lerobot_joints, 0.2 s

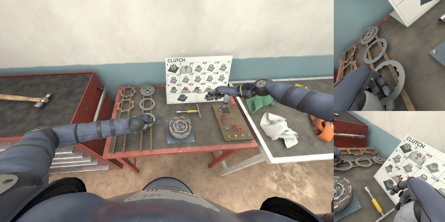R joints 81 58 -102 88 131 -35 -36, 555 -210 968, -14 34 -93, 72 68 14, 54, tips 15 0 124, 15 94 125, 6 44 74, -10 40 66, -21 39 60. L joints 42 43 -81 109 14 -73 85, 464 163 811, -5 0 -100, -99 -16 5, 2, tips 17 -33 106, 18 -58 108, 7 -44 69, -10 -41 61, -22 -40 56. Torso joints 773. Base. Camera 123 6 1474, 58 5 -82, 8 -100 0
{"right_j1.pos": 80.7, "right_j2.pos": 57.6, "right_j3.pos": -102.2, "right_j4.pos": 88.2, "right_j5.pos": 130.6, "right_j6.pos": -34.9, "right_j7.pos": -36.2, "right_grip.pos": 56, "right_thumb_x.pos": 15.2, "right_thumb_y.pos": 0.0, "right_thumb_z.pos": 123.8, "right_index_x.pos": 15.3, "right_index_y.pos": 94.4, "right_index_z.pos": 125.2, "right_middle_x.pos": 6.2, "right_middle_y.pos": 43.8, "right_middle_z.pos": 74.1, "right_ring_x.pos": -9.5, "right_ring_y.pos": 40.0, "right_ring_z.pos": 65.5, "right_little_x.pos": -21.5, "right_little_y.pos": 39.2, "right_little_z.pos": 59.5, "left_j1.pos": 41.7, "left_j2.pos": 43.1, "left_j3.pos": -81.3, "left_j4.pos": 109.5, "left_j5.pos": 13.8, "left_j6.pos": -73.3, "left_j7.pos": 85.5, "left_grip.pos": 3, "left_thumb_x.pos": 17.4, "left_thumb_y.pos": -33.5, "left_thumb_z.pos": 106.2, "left_index_x.pos": 18.3, "left_index_y.pos": -58.1, "left_index_z.pos": 107.9, "left_middle_x.pos": 6.6, "left_middle_y.pos": -43.7, "left_middle_z.pos": 69.2, "left_ring_x.pos": -9.9, "left_ring_y.pos": -41.1, "left_ring_z.pos": 61.4, "left_little_x.pos": -21.7, "left_little_y.pos": -40.2, "left_little_z.pos": 56.1, "t1.pos": 773.4, "forward.pos": 0.0, "left.pos": 0.0, "turn_left.pos": 0.0}

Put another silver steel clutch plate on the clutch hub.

{"right_j1.pos": 80.7, "right_j2.pos": 57.6, "right_j3.pos": -102.2, "right_j4.pos": 88.3, "right_j5.pos": 130.7, "right_j6.pos": -34.9, "right_j7.pos": -36.2, "right_grip.pos": 56, "right_thumb_x.pos": 15.2, "right_thumb_y.pos": 0.3, "right_thumb_z.pos": 123.7, "right_index_x.pos": 15.3, "right_index_y.pos": 94.3, "right_index_z.pos": 125.2, "right_middle_x.pos": 6.2, "right_middle_y.pos": 43.1, "right_middle_z.pos": 73.5, "right_ring_x.pos": -9.5, "right_ring_y.pos": 39.9, "right_ring_z.pos": 65.5, "right_little_x.pos": -20.8, "right_little_y.pos": 38.8, "right_little_z.pos": 59.6, "left_j1.pos": 42.4, "left_j2.pos": 43.5, "left_j3.pos": -80.6, "left_j4.pos": 111.1, "left_j5.pos": 14.9, "left_j6.pos": -74.8, "left_j7.pos": 84.9, "left_grip.pos": 0, "left_thumb_x.pos": 17.2, "left_thumb_y.pos": -35.4, "left_thumb_z.pos": 104.8, "left_index_x.pos": 18.7, "left_index_y.pos": -54.0, "left_index_z.pos": 105.9, "left_middle_x.pos": 6.6, "left_middle_y.pos": -43.8, "left_middle_z.pos": 69.4, "left_ring_x.pos": -10.1, "left_ring_y.pos": -40.5, "left_ring_z.pos": 61.2, "left_little_x.pos": -21.4, "left_little_y.pos": -40.2, "left_little_z.pos": 56.3, "t1.pos": 773.5, "forward.pos": 0.1, "left.pos": 0.0, "turn_left.pos": 0.0}
